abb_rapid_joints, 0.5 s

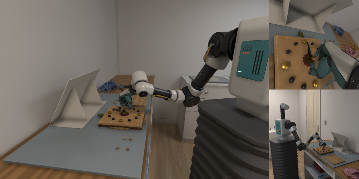R joints -1 33 115 -2 -96 65, 389 -447 81, 0 -2 -100, 50 -87 2, 13, tips 17 27 107, 17 67 108, 7 43 74, -10 40 66, -21 39 60. Torso joints 391. Base. Camera 485 357 434, -18 -94 -28, -98 18 0
MoveAbsJ [-0.9,32.8,115.3,-2.2,-96.4,65.2], vmax, fine, tool0;
g_MoveTo 13.0;
Set_thumb [17.5,27.2,106.6];
Set_index [17.3,66.9,107.5];
Set_middle [6.6,43.4,74.3];
Set_ring [-9.8,40.1,65.8];
Set_little [-21.0,39.2,59.7];
Set_torso [390.8];
Set_base [0.0,0.0,0.0];

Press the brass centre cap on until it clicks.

MoveAbsJ [-2.7,30.8,113.9,-2.7,-93.9,65.8], vmax, fine, tool0;
g_MoveTo 13.4;
Set_thumb [17.7,27.0,106.9];
Set_index [17.8,67.2,107.1];
Set_middle [6.6,43.5,74.5];
Set_little [-20.7,39.3,59.9];
Set_base [0.1,0.1,0.0];
